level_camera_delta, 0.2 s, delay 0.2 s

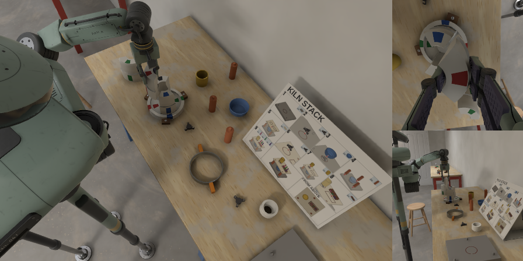R -161 754 682, 0 100 1, -92 0 -39, 35. Base. Camera 1788, 1 86 51, 100 -1 0

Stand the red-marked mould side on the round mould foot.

R502565501500500500465 B500500500
